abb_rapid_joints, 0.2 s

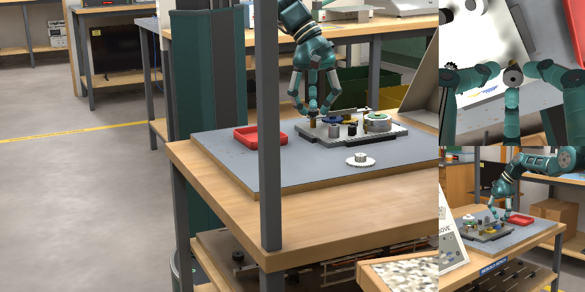R joints 47 10 78 33 -64 122, 395 -258 77, 0 0 -100, -100 -5 0, 31, tips 0 -24 152, 20 12 152, -20 12 152. Torso joints 823. Base. Camera 1034 -1368 411, -61 73 -31, 78 63 -5
MoveAbsJ [47.0,10.5,78.3,33.0,-64.3,122.1], vmax, fine, tool0;
g_MoveTo 30.9;
Set_thumb [0.0,-24.0,151.9];
Set_index [20.5,11.8,152.0];
Set_middle [-20.4,11.8,152.4];
Set_torso [822.8];
Set_base [0.0,0.0,0.0];

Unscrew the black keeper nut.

MoveAbsJ [47.0,10.6,77.7,33.4,-64.3,121.3], vmax, fine, tool0;
g_MoveTo 22.9;
Set_thumb [0.0,-20.1,151.9];
Set_index [17.5,9.8,152.0];
Set_middle [-16.5,9.8,152.4];
